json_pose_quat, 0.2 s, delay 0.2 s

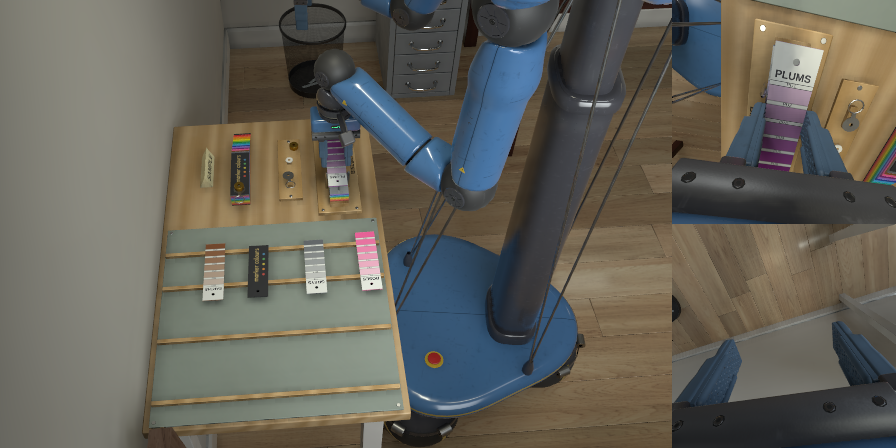R 448 -455 94, 0 0 -100, 0 100 0, 94. L 339 24 71, 0 1 -100, 99 14 0, 38. Base. Camera 260 1079 1121, 5 -64 -77, -100 -6 -1
{"right": {"position": [0.448, -0.455, 0.094], "rotation": [0.000, 0.000, -1.000, 0.000], "gripper": 0.094}, "left": {"position": [0.339, 0.024, 0.071], "rotation": [0.003, -0.657, -0.754, -0.004], "gripper": 0.038}, "base": [0.000, 0.000, 0.000]}

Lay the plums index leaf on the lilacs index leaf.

{"left": {"position": [0.336, 0.017, 0.068], "rotation": [0.002, -0.657, -0.753, -0.001], "gripper": 0.034}}
